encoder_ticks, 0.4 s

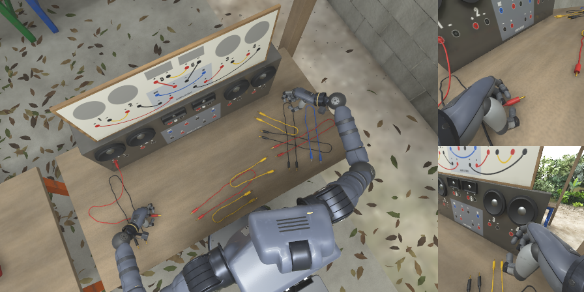R joints 0 50 14 89 101 -62 -25, 509 -405 204, 14 57 -81, 93 21 31, 11, tips 17 29 106, 18 65 108, 6 43 74, -10 40 66, -22 40 59. L joints -18 54 -3 88 99 -50 -42, 367 376 -3, -18 -36 -92, -90 44 0, 12, tips 17 -28 106, 17 -66 108, 6 -44 74, -10 -40 66, -22 -39 59. Torso joints 805. Base. Camera 171 118 1355, 25 -13 -96, -47 -88 0
2047,2621,2211,3063,3193,1343,1760,11,17,29,106,18,65,108,6,43,74,-10,40,66,-22,40,59,1843,2657,2018,3053,3177,1476,1569,12,17,-28,106,17,-66,108,6,-44,74,-10,-40,66,-22,-39,59,805,0,0,2048

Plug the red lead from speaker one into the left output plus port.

2047,2621,2211,3063,3193,1343,1761,11,17,29,107,17,66,108,6,43,74,-10,40,66,-21,39,60,1844,2658,2018,3054,3176,1476,1570,4,18,-33,106,19,-61,108,6,-44,74,-10,-40,66,-21,-39,59,805,0,0,2048
